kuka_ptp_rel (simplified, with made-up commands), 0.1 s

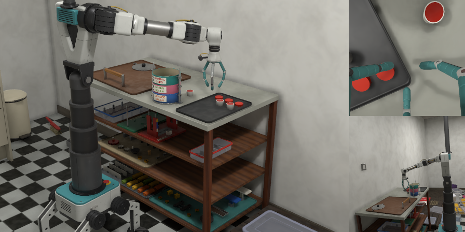R joints 78 40 -94 72 84 -76 3, 676 -321 60, 0 1 -100, 86 50 0, 57, tips 0 -36 199, 30 17 199, -31 18 199. Torso joints 428. Base. Camera -1456 -1899 995, 69 61 -39, 66 -75 0

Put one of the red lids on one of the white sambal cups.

PTP_REL {A1 0.04, A2 -0.17, A3 -0.04, A4 -0.06, A5 -0.05, A6 -0.08, A7 0.13}
GRIP(57.9)
SET_base({forward -4.0, left -16.6, turn_left -0.01})
